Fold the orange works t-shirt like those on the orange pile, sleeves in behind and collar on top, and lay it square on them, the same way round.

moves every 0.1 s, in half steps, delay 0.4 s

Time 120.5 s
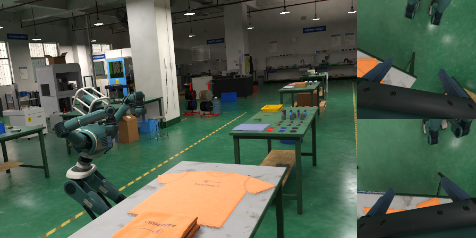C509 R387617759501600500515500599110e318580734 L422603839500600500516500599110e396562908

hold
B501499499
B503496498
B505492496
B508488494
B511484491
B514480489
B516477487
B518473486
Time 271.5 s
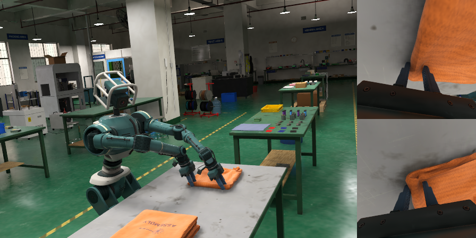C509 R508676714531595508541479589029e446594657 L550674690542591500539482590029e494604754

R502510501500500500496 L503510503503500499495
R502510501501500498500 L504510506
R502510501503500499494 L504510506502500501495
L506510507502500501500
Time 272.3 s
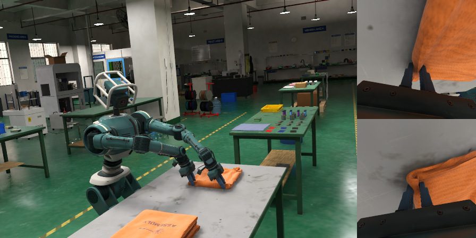C509 R508675715533594510541476588016e446595656 L550674691543590503539478589016e493604753

hold
R497510503
hold
hold
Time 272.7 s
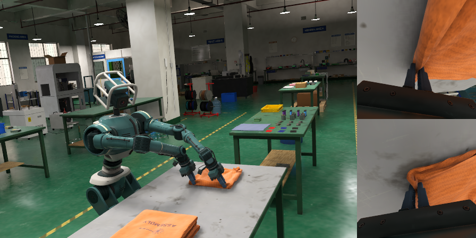C509 R509675716534594511541475588007e446595656 L551674692544590504539477589007e494603754

hold
R498500505499498502500 L501502507
R499490506 L503492508499500502500
R501476507 L505478509497500503500
R501464507498500499500 L505464509495500502500
R502450510496498498500 L504450506493500501500
R503444508496498500500 L505444504493500501500
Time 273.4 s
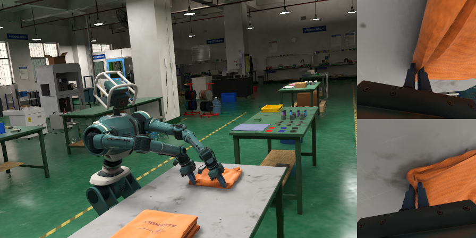C509 R509674717533594511541476588007e446595657 L551673693544590504539477589007e494603755

R502440505 L505440502492500503500
R500438504497500501500 L504438502492500503500
R499436502496498500500 L502436501490502502500e513460526
R499436502 L502438501490502502500
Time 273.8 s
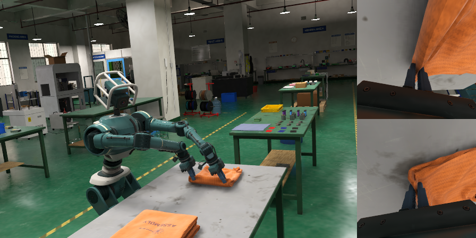C509 R509667718533594510540477589007e447590657 L552666694543590501540481590007e498598760

R500438500498500499500 L503438499490502502500
R498438499498500499500 L502438496492502503500
R497438497496500498500 L501438494492504503500
R494436493 L499436488491504500500
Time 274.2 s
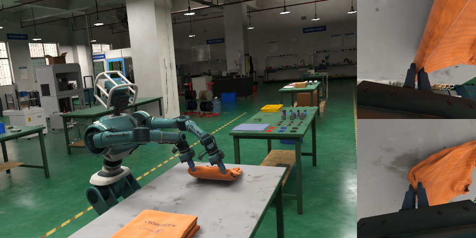C509 R510654719533594507539479590007e446583657 L553653695541591495540487591007e501591766

R493436490496500498500 L497438488491504500500
R492436488 L496438485490504502500e497472507
R491438485496500498500 L495438482490504502500e495472502
R490438484 L495438482489504499500e496470500
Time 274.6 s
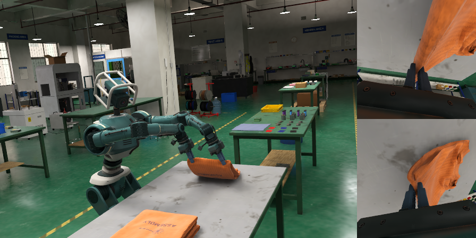C509 R510641718534594506539481590007e445576657 L553640694539591488542493590007e502584770

R490438484496502498500 L494438480489504499500
R490440484 L493440481490504502500
R490440484498500499500 L493442481490504502500
R490440482498500499500 L494442480491504500500
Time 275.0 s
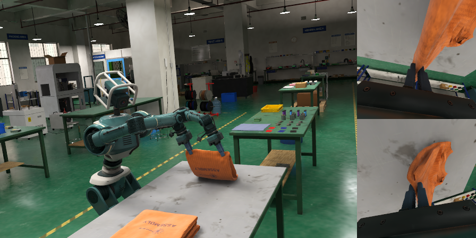C509 R508628716535594503538482591007e441569655 L552627691538591481545500589007e502579771

R489442480497500497500e477468492 L493442477489504499500
R488442479 L489444475489506499500
R487444476499500497500 L490446474489506499500
R487446476499500497500 L490448474491504500500
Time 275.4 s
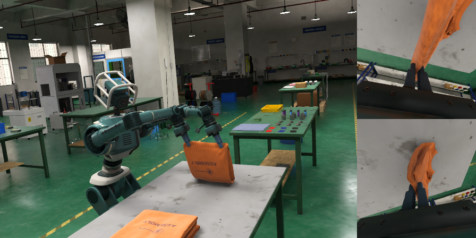C509 R507615712536593501539484591007e438563654 L550614687536589474548506588007e501574770

R486454478 L492454474491502500500
R487462481498500499500 L491462476491504500500
R491470485499500497500 L495472482
R494478489 L497480488496502500500
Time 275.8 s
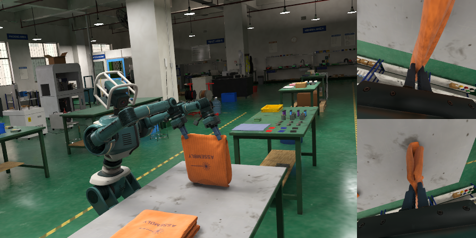C509 R505603707538592500539484591007e433557651 L548602683535587466551512585007e499570768

R494488493 L499490493
L502498496
hold
hold
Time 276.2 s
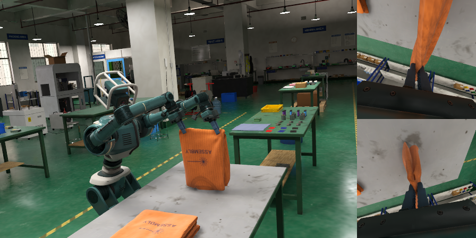C509 R502594703540592499538484591007e429555649 L546593678534586461553517583007e496567765

hold
R499496502 L503498499e498492504
R499484502e499480502 L503486499e500478504
R499466502e499462502 L503468499e501464503
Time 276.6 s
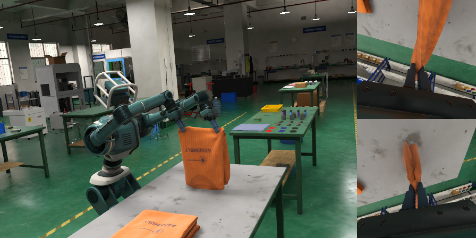C509 R502593702540591499538484591007e428554649 L545592677533586460553518583007e496567764

R499452502e501452503 L502454501e500456500
R499448502e500450504 L503448499e499454497
R499446502e500450504 L504446500e497452497
R499452502e501454503 L504452500e498454499
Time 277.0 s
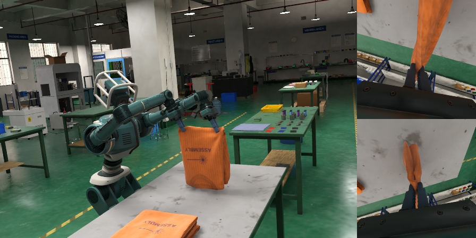C509 R502591702540592499538484591007e428552649 L545590677533586460553518583007e495565764

R499464502e502460501 L503466499e503462503
R501482503e501472498 L503484499e506474505
R500496500
hold
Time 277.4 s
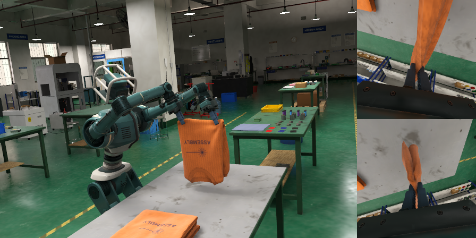C509 R502580702540592499538484591007e428542649 L545579677533586460553518583007e495554764

hold
hold
hold
hold
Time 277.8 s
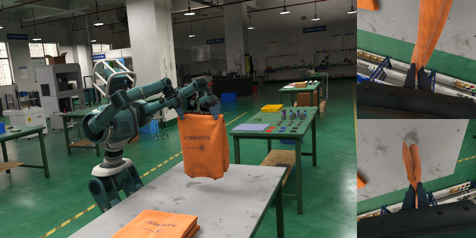C509 R502575702540591499538484591007e428536649 L545574677533586460553518583007e496548764

hold
hold
hold
hold
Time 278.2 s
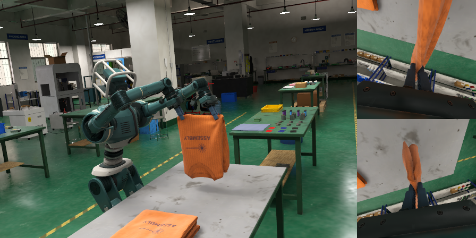C509 R502575702540591499538484591007e428536649 L545574678533586460553518583007e495549764

B500499500
B500497500
B500495500
B500492500
B500490500
B500489500
B500488500
B500486500
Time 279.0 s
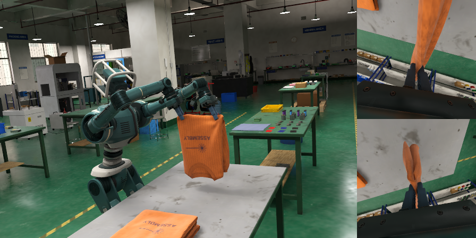C509 R501575701540591499538484591007e427536648 L545574677533586460553518583007e495549763

B500483500
B500481499
B500480499
B500479500
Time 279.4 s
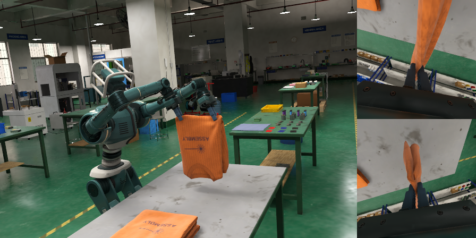C509 R499575697540591499538484591007e425536644 L543574673533586460553518583007e493549759

B500477500
B500475500
B500474499
B500472499
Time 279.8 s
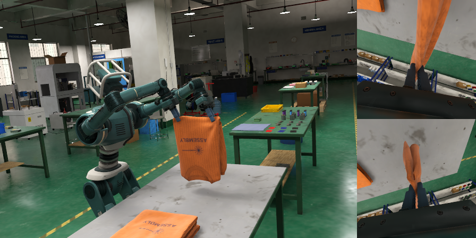C509 R496575690540591499538484591007e422536637 L539574665533586460553518583007e490549752

B501471500
B501470500
B500468500
B500467499
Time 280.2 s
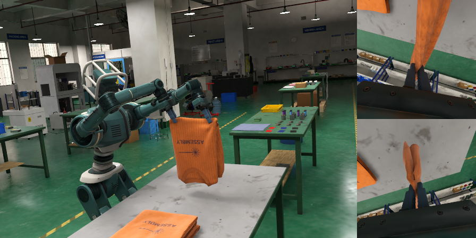C509 R491575681540591499538484591007e417536628 L534574656533586460553518583007e485549743

B500466499
B500465499
B500463500
B500463500
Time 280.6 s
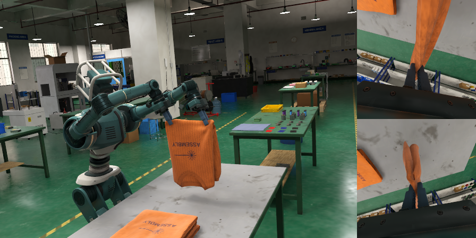C509 R486575669540592499539484591007e411536616 L529574645533586460553518583007e479549731

B500462500
B500461499
B500460499
B500460499
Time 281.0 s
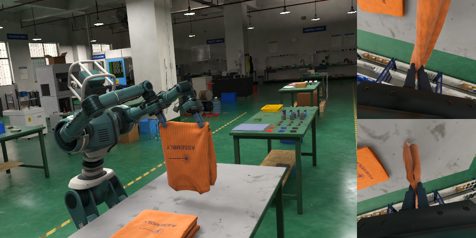C509 R479575656540592499539484591007e404536603 L522574631533586460553518583007e473549718

B500460500
B501459500
B501458499
B500458499
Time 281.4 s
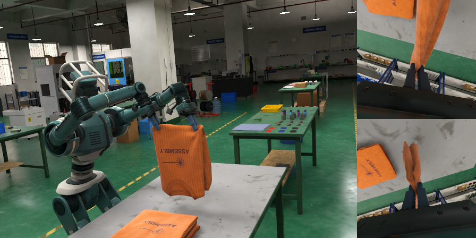C509 R471575641540591499539484591007e397536588 L514574616533586460554518583007e465549703

B500458499
B500458500
B500457500
B500457499
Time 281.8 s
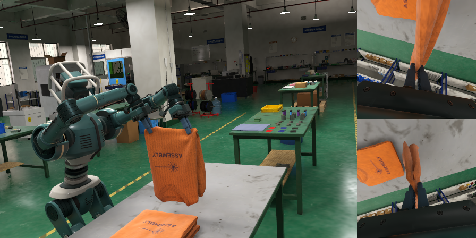C509 R463575625540591499539484591007e389536572 L506574600533586460554518582007e457549687

B500458499
B500458499
B500459500
B500459500
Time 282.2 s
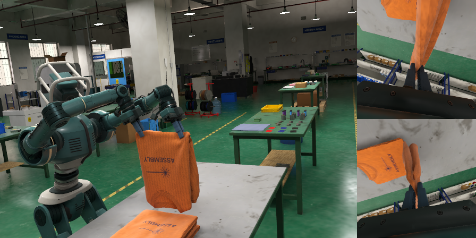C509 R455575609540592499539484591007e381536557 L498574584533586460554518582007e449549672

B500460499
B501460499
B501461499
B500461500
